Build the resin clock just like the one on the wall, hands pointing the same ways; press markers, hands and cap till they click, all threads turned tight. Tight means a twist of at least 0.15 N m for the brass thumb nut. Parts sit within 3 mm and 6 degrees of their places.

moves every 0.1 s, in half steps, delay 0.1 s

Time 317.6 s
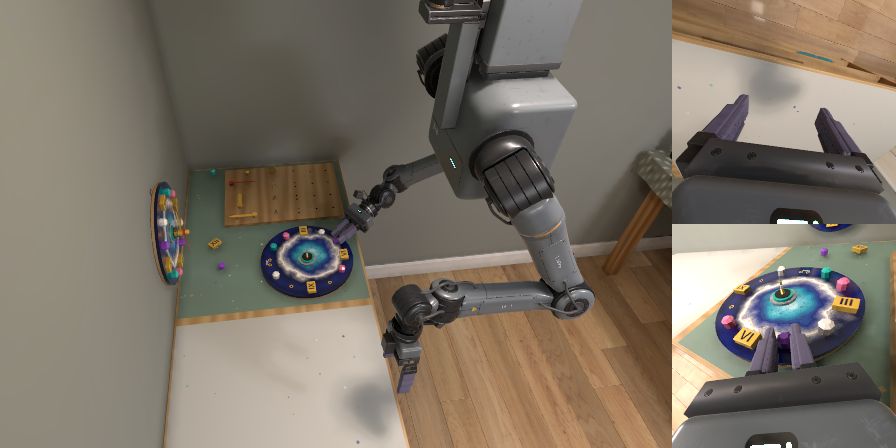C546 R507801528428534440436500577021e609726554 L541770392494598481521482404094e633722416

R500508500
R500514500
R500518500
R500522500
R502524499
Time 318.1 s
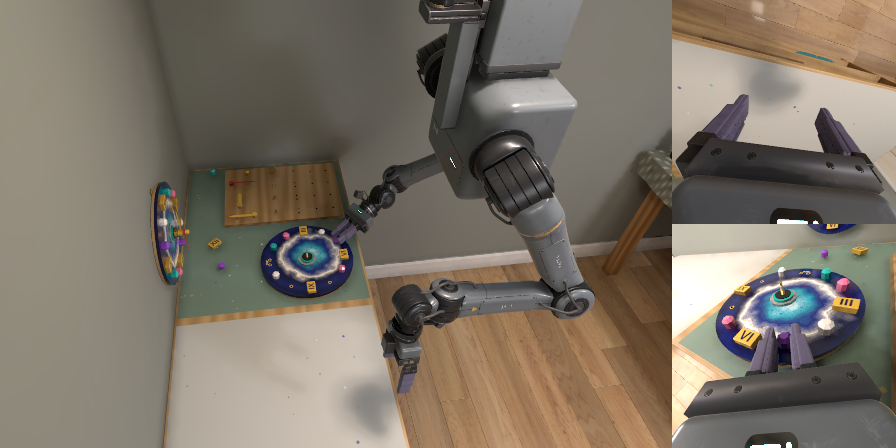C546 R507801528428533439436500577021e609726555 L541770392494598481521482404094e633722416

hold
R502524499
R502526499
hold
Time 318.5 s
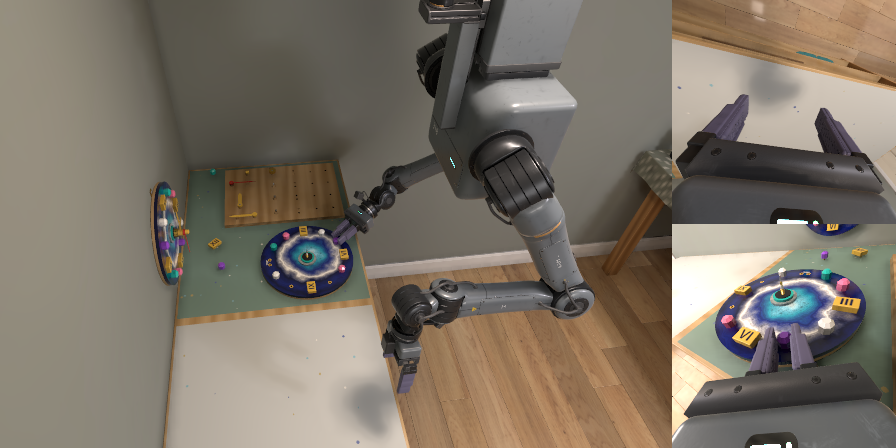C546 R507802528427531439436499576021e608727555 L541770392494598481521482404094e633722416

hold
hold
R502500499500500500500
hold
hold
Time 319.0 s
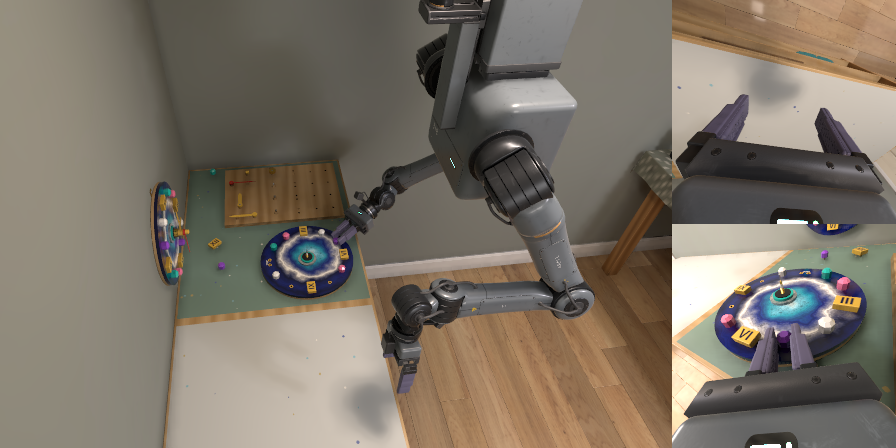C546 R507802528427531439436499576021e608727555 L541770392494598481521482404094e633722416

hold
R502500499500500500516
hold
hold
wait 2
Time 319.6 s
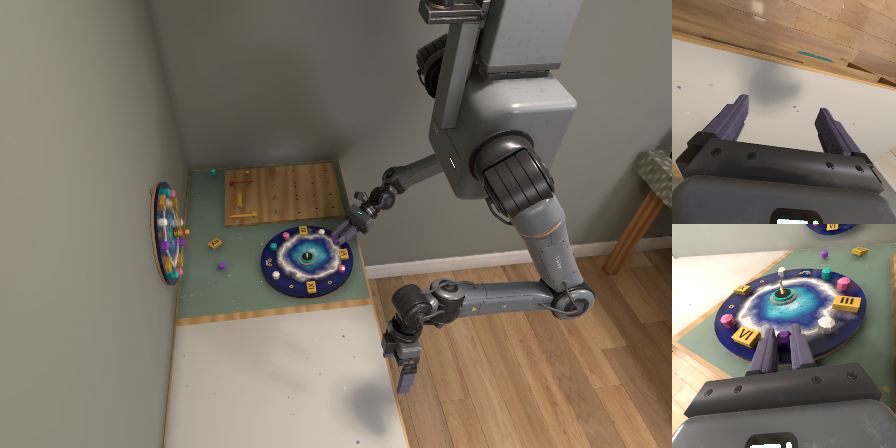C546 R507802528427531439436499577021e608727555 L541770392494598481521482404094e633722416

hold
hold
hold
R498488501504502495500
R498470501505502494500
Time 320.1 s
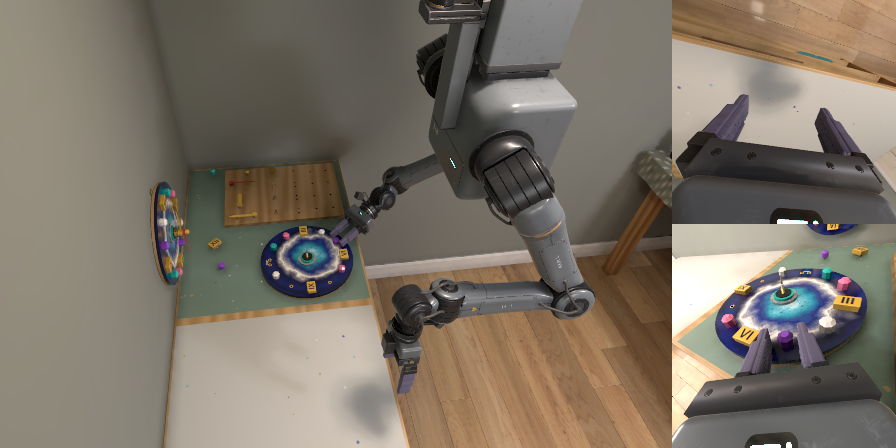C546 R507802528427531439436499576037e608727555 L541770392494598481521482404094e633722416

R500444500
R501424502
R500434500
R500456500
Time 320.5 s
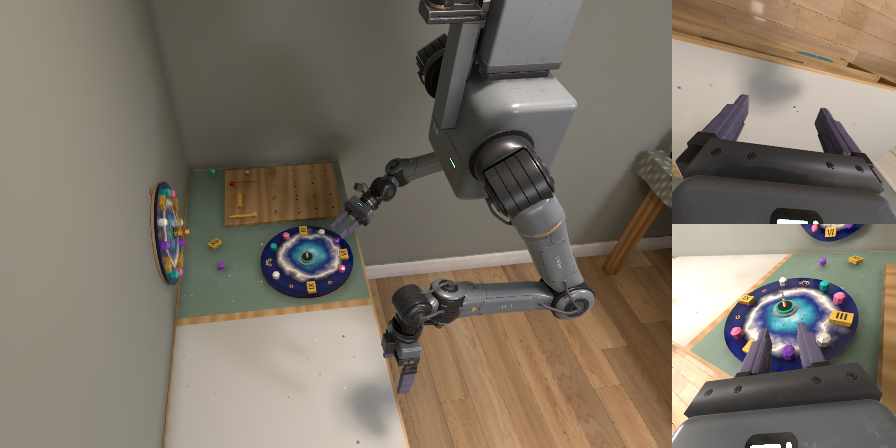C546 R507791528428535440436500577037e615723552 L541770392494598481521482404094e633722416

R500476500
hold
hold
hold
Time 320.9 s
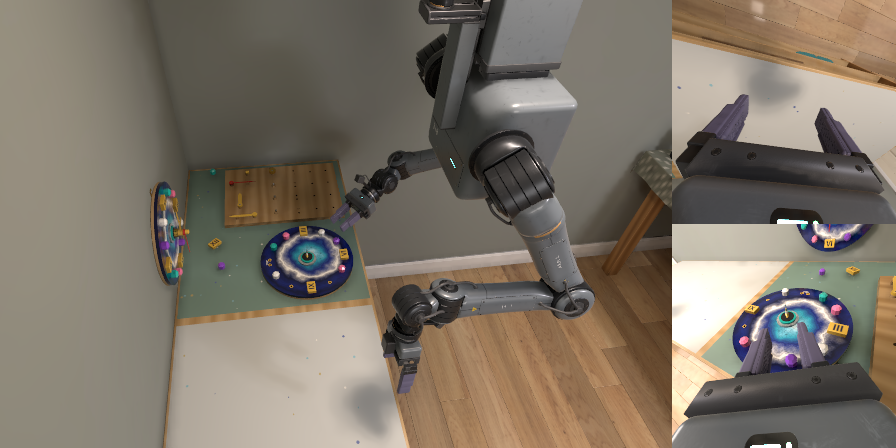C546 R507784528428535440436500577037e618721551 L541770392494598481521482404094e633722416

B503499500
B511494500
B523488500
B535483500
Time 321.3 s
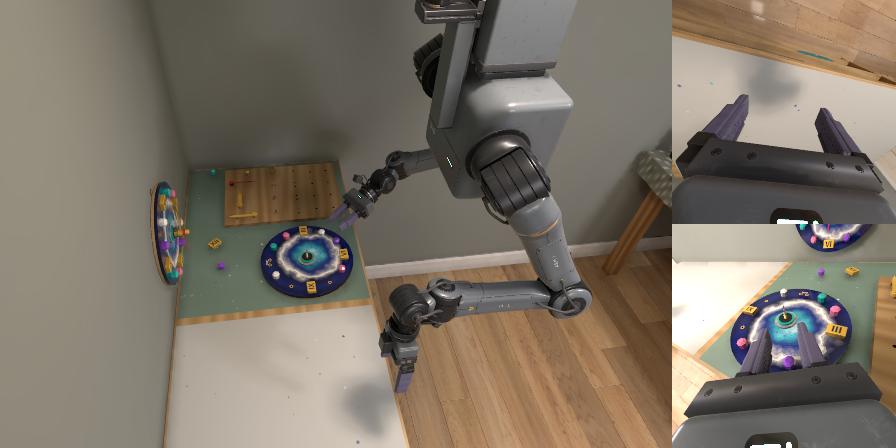C546 R504785529428535440436500577037e616721551 L538770393494598481521482404094e631722417

B545479501
B551475501
B554473500
R498500501 B555473500
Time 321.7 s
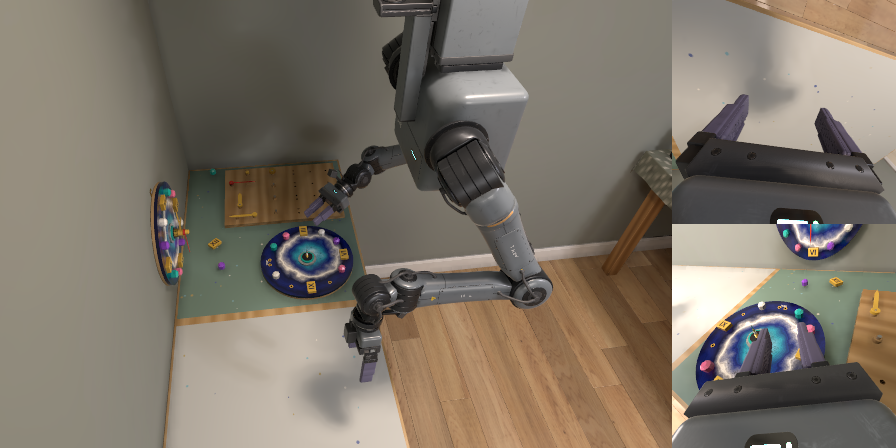C546 R482784536428534440436500577037e596721558 L516770400494598481522482404094e612722423

B553475500
B547477501
B539481501
B529486500
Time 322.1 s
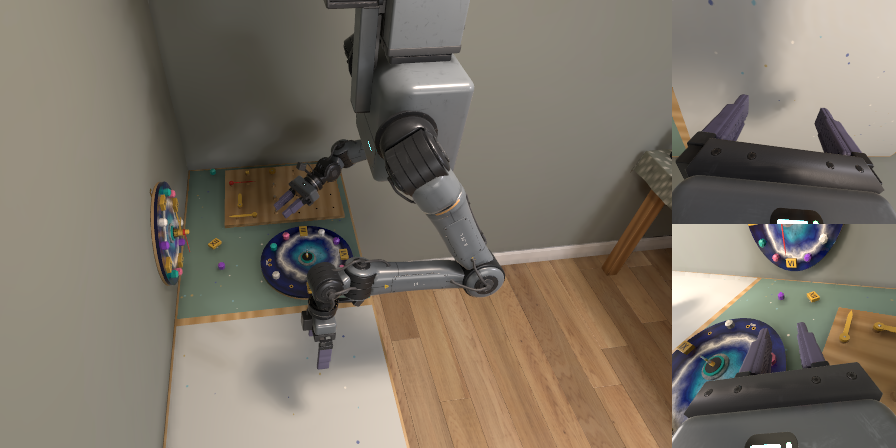C546 R458784543428534440436499577037e572722566 L492770407494598481522482404094e588722431

B517492500
hold
hold
hold
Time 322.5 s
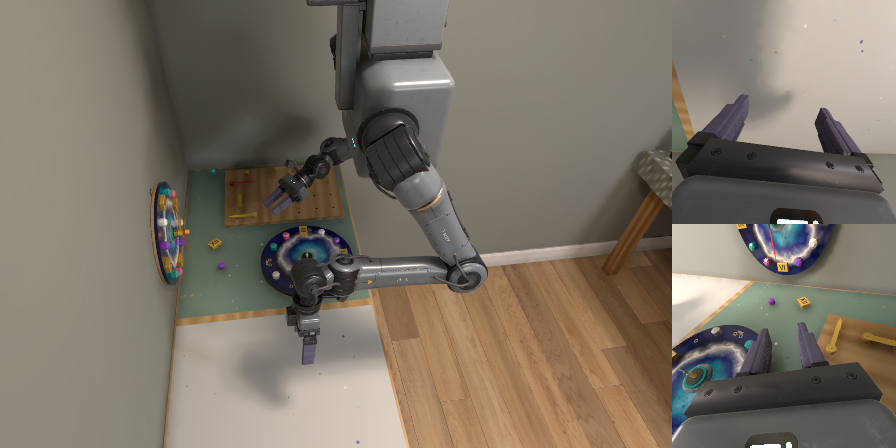C546 R452784545428535440436500577037e562722569 L486770409494598481522482404094e578722434

hold
hold
hold
R494502492511494502500
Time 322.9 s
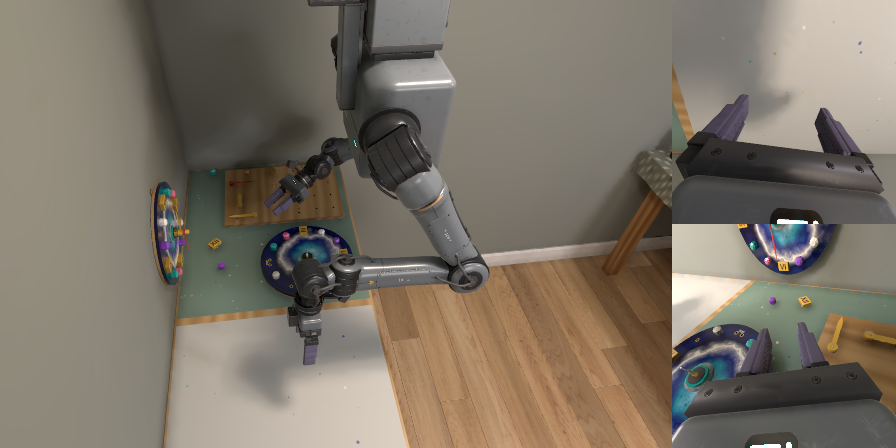C546 R452784545428535440436500577037e563722568 L487770409494598481522482404094e579722434

R487502482524486505500
R477502470539476508500
R472506463550468510500
R470508460553466511500
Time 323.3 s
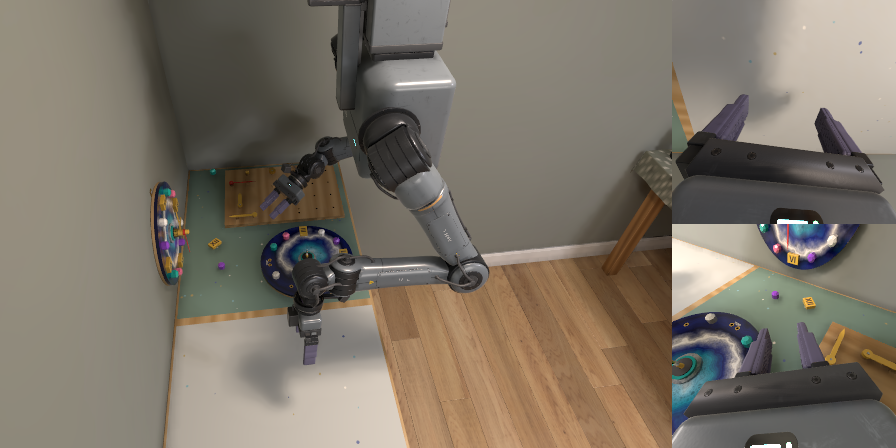C546 R448785540434545439427480565037e561723570 L486770409494598481522482404094e579722434

R470506460553464511500
R470506460553464511500
R468506464553462511500
R470506463552462509500
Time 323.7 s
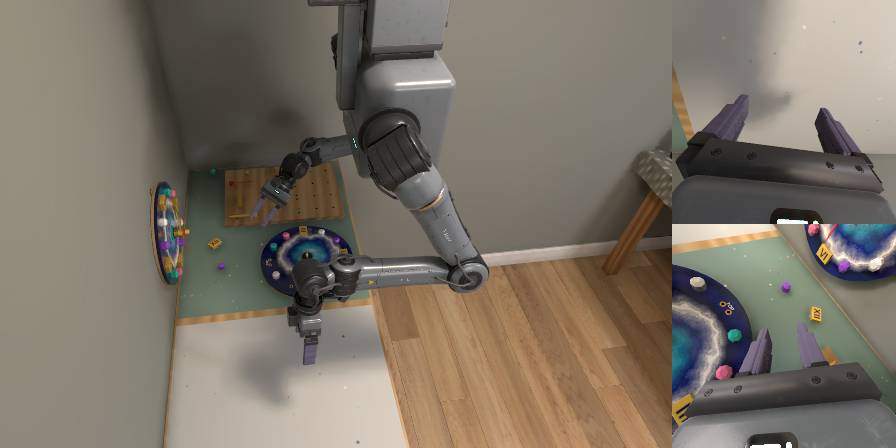C546 R442787532446563445416454530037e554726573 L486770409494598481522482404094e579722434

R468506464549460509500
R468508461549458509500
R468508461549458509500
R470508463546456505500
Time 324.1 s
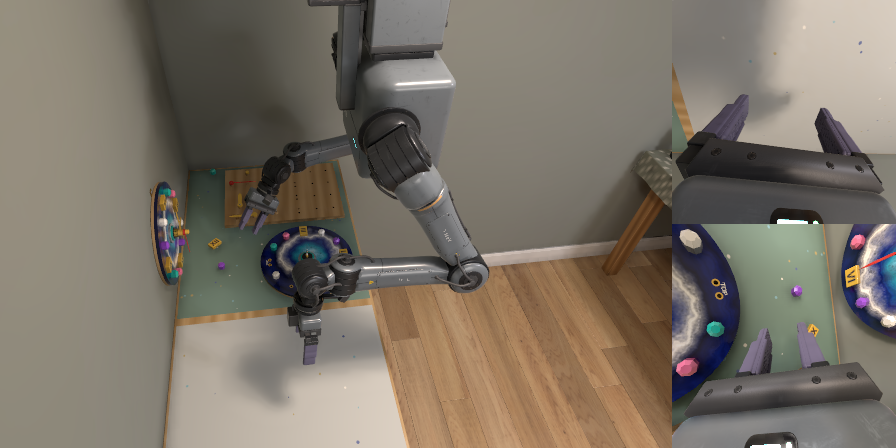C546 R435788523456579457418445483037e542731576 L486770409494598481522482404094e579722434

R468506464544454505500
R468506464542452503500
R471508464541450502500
R470508463540448497500
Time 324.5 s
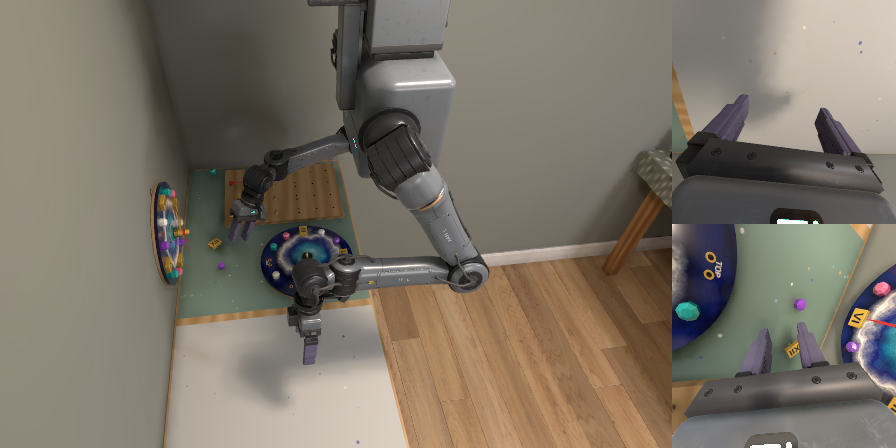C546 R428790515466590472434456439037e523734579 L486770409494598481522482404094e579722434

R471508464538448494500
R470508463537448492500
R469512466537450492500
R468518467535452494500
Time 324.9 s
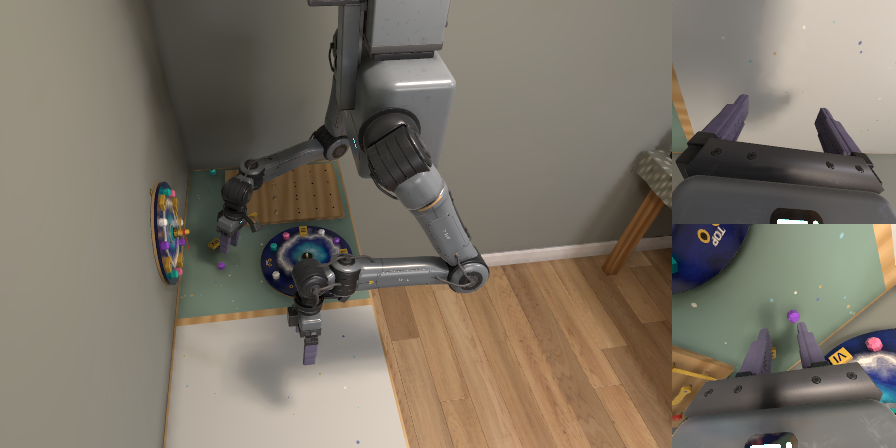C546 R421792507478597488464481409037e502734572 L486770409494598480522482404094e579722434

R470528473531458494500
R481530484519474496500
R489528496
R498518501
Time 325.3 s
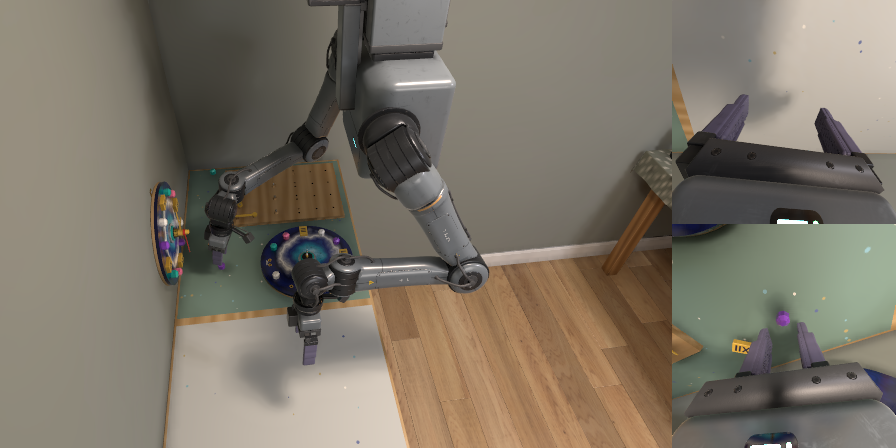C546 R416798503483598502488500401037e485730564 L486770409494598480522482404094e579722434

R500506500500500500500
hold
R500498500
hold
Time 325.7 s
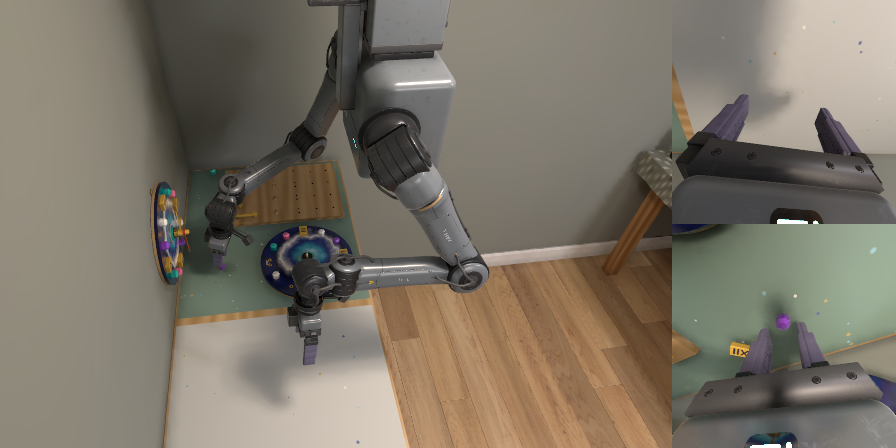C546 R415799503483598502488500401037e484730564 L486770409494598481522482404094e579722434

hold
hold
R497520500e485494504
R496538501
R495536504
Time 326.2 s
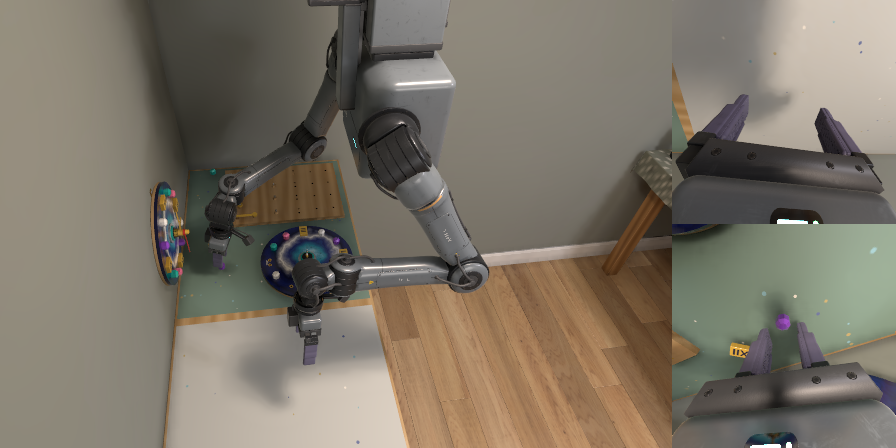C546 R415801503483598502488500401037e483729565 L486770409494598481522482404094e579722434

R497526500
R499514498
hold
hold
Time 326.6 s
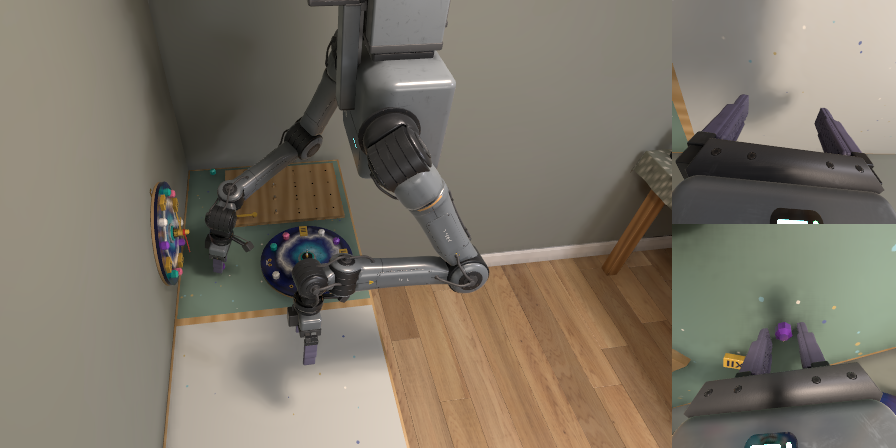C546 R414807503483598502488500401037e480728565 L486770409494598481522482404094e579722434

R500500500500500500463
hold
hold
hold
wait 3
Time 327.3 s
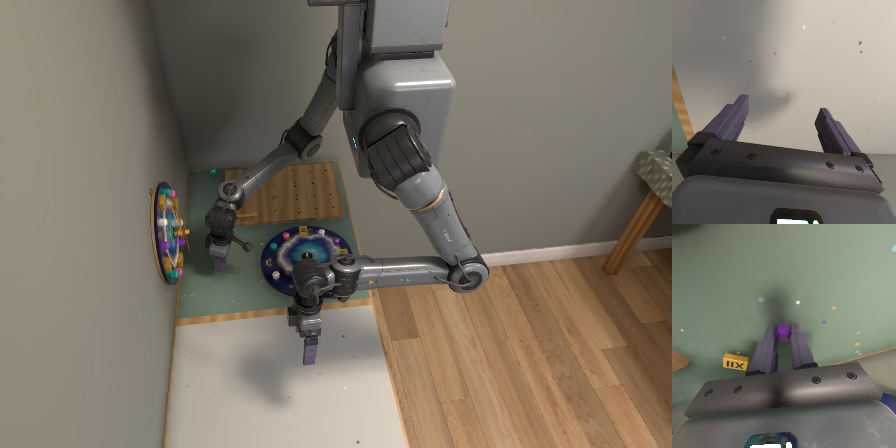C546 R414807503483598502488500401021e480728565 L486770409494598481522482404094e579722434

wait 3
R500486500
R504470499
R521454492500502500500
R545446484500504500500
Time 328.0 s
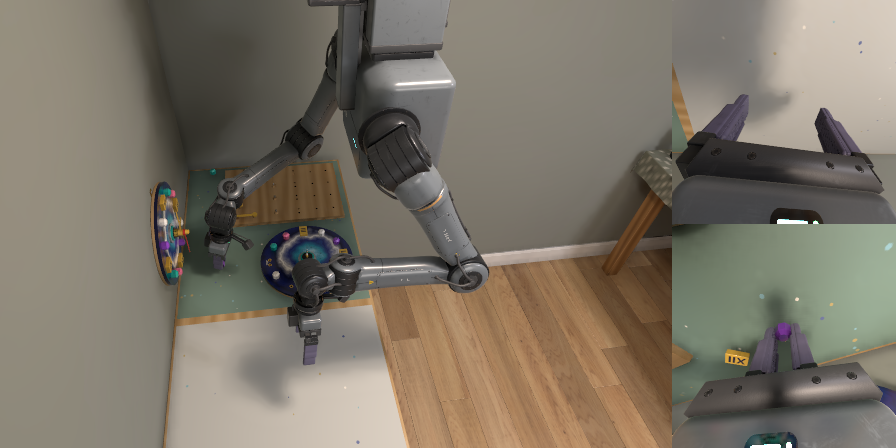C546 R415804503483598502488500401021e481729565 L486770409494598481522482404094e579722434

R572452473500506500500
R592466469500508500500
R602478463500508500500
R604484462502508499500
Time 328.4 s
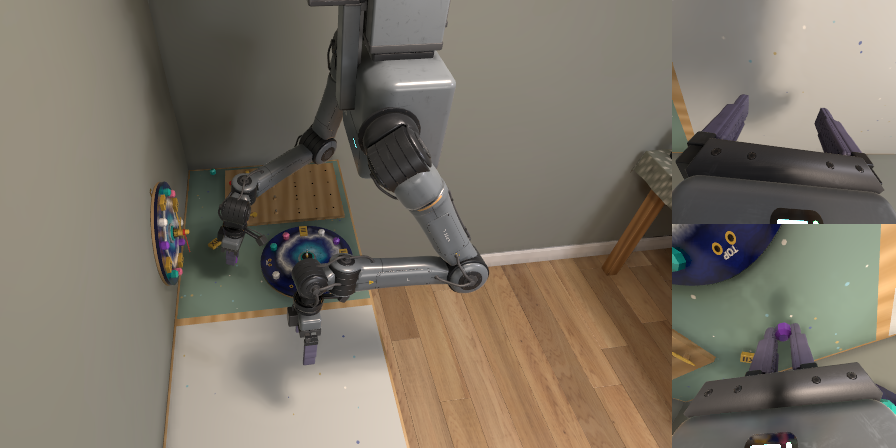C546 R429794498482598502484500401021e493733565 L486770409494598481522482404094e579722434

R602488463502508499500
R604492462500508500500
R605496464499508498500
R599500466499508498500
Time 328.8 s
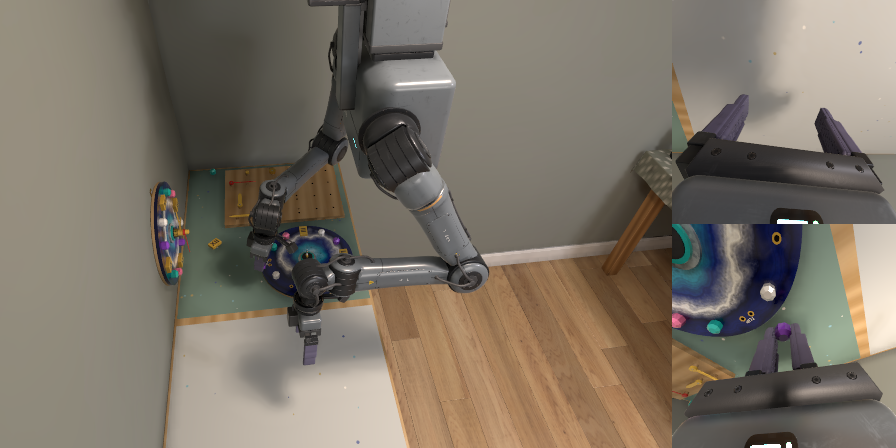C546 R452791489483598504478500403021e501735566 L486770409494598481522482404094e579722434

R580512470500508500500
R557524480500506500500
R529528488
R508522497
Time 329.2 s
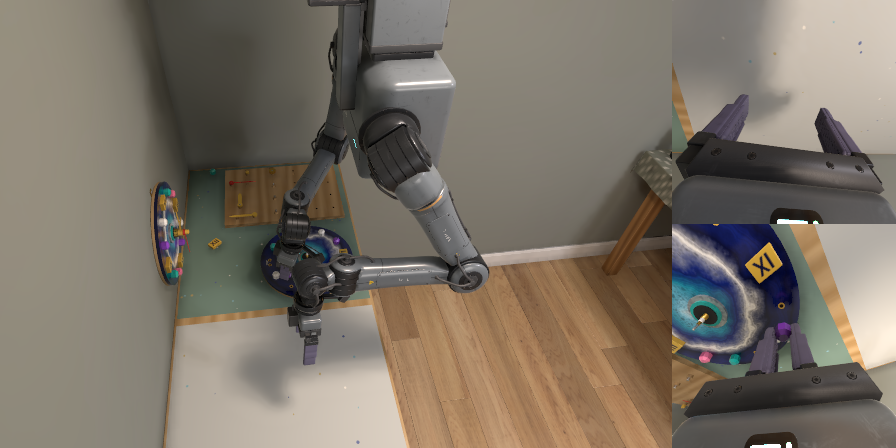C546 R470793483483598505472500404021e502735567 L486770409494598481522482404094e579722434

R498512501
hold
hold
hold
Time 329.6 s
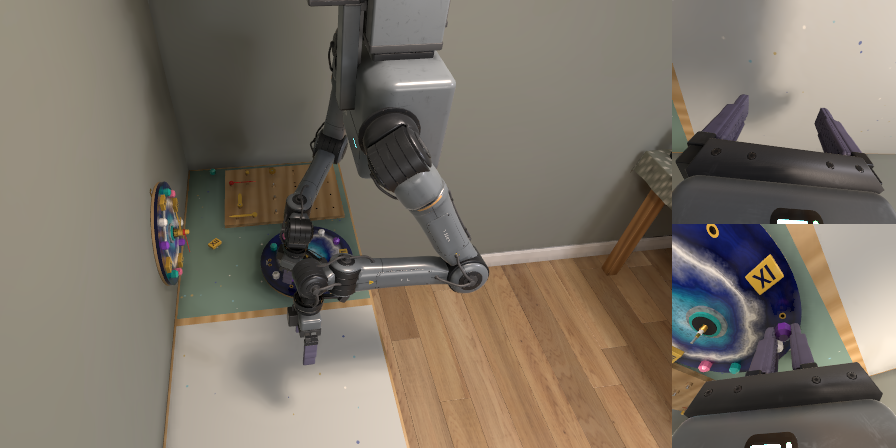C546 R471796483483598505472500404021e502735567 L486770409494598481522482404094e579722434

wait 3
R500514497
R500526497500502500500
R502528499
R501524502
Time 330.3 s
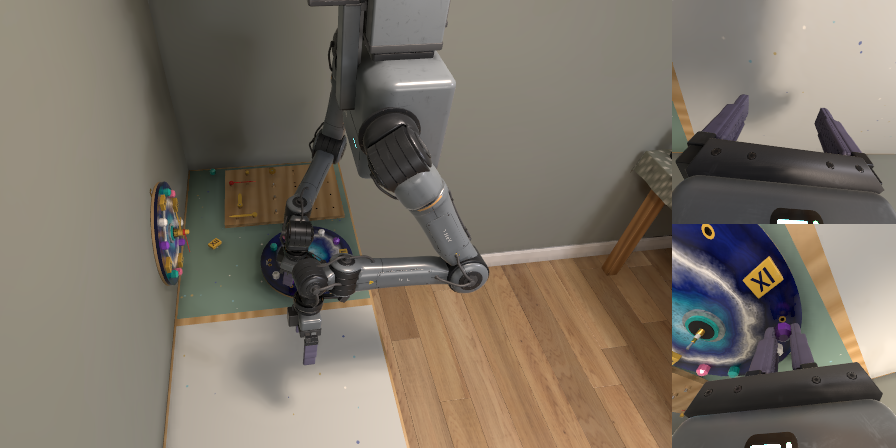C546 R471799483483598505472500404021e500734566 L486770409494598481522482404094e579722434

R500516500
R500510500
R502508499
R501512502
